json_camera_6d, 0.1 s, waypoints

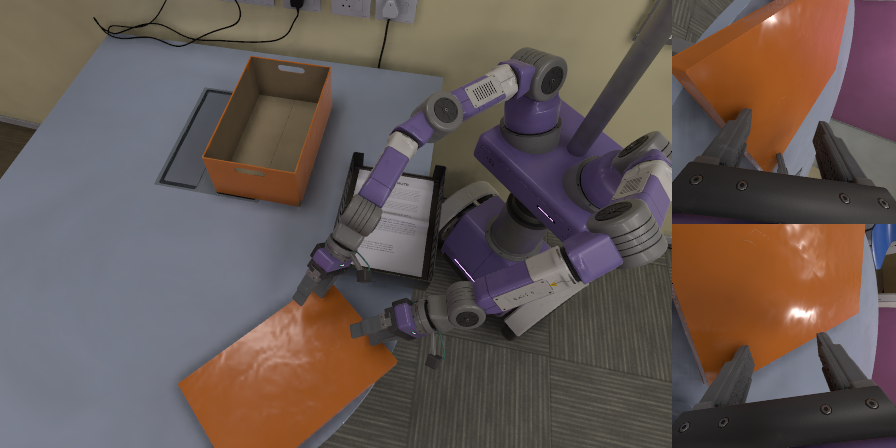R -58 159 1011, -49 79 36, -52 6 -85, 72. L 64 237 957, -84 36 41, -53 -39 -75, 71. Camera 1769, -2 -51 -86
{"right": {"position": [-0.058, 0.159, 1.011], "rotation": [0.700, 0.607, -0.376, -0.515, 0.064, -0.855], "gripper": 0.072}, "left": {"position": [0.064, 0.237, 0.957], "rotation": [0.112, 0.849, -0.517, -0.529, -0.389, -0.754], "gripper": 0.071}}

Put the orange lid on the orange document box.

{"right": {"position": [-0.072, 0.158, 1.016], "rotation": [0.641, 0.657, -0.397, -0.526, 0.000, -0.851], "gripper": 0.073}, "left": {"position": [0.079, 0.196, 0.987], "rotation": [0.020, 0.859, -0.511, -0.590, -0.403, -0.700], "gripper": 0.072}}
